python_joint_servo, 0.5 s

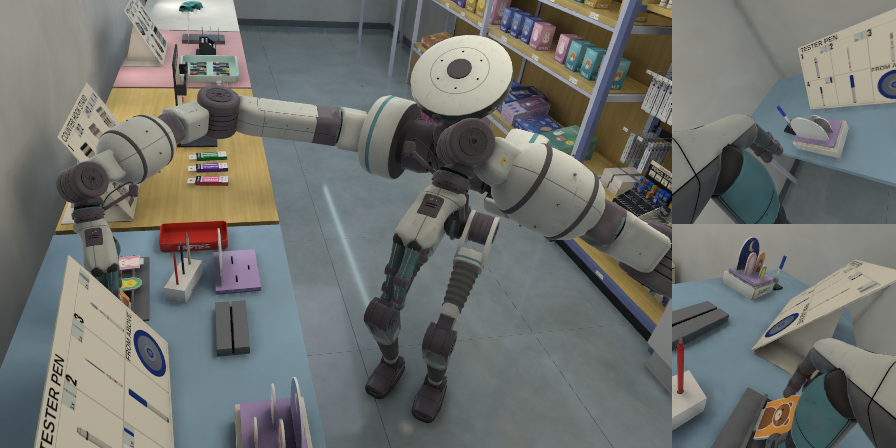R joints -39 125 68 62 133 -63 -49, 883 -476 63, -7 7 -100, 69 73 0, 32, tips 21 24 153, 21 95 154, 9 56 79. L joints 138 45 -70 112 74 -98 62, 725 134 290, 0 0 -100, -100 0 0, 119, tips 22 14 152, 30 -130 154, 6 -130 154. Torso joints 279. Base. Camera 1471 360 887, -75 -38 -55, -50 86 8
right.servo_j([-0.682, 2.174, 1.189, 1.078, 2.326, -1.095, -0.864])
right.gripper.move(0.032)
right.move_thumb(0.021, 0.024, 0.153)
right.move_index(0.021, 0.095, 0.154)
right.move_middle(0.009, 0.056, 0.079)
left.servo_j([2.405, 0.789, -1.219, 1.947, 1.292, -1.706, 1.085])
left.gripper.move(0.119)
left.move_thumb(0.022, 0.014, 0.152)
left.move_index(0.030, -0.130, 0.154)
left.move_middle(0.006, -0.130, 0.154)
torso.move(0.279)
base.move(0.000, 0.000, 0.000)

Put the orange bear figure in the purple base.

right.servo_j([-0.698, 2.218, 1.208, 0.966, 2.410, -1.226, -0.860])
right.gripper.move(0.016)
right.move_thumb(0.023, 0.035, 0.152)
right.move_index(0.023, 0.085, 0.153)
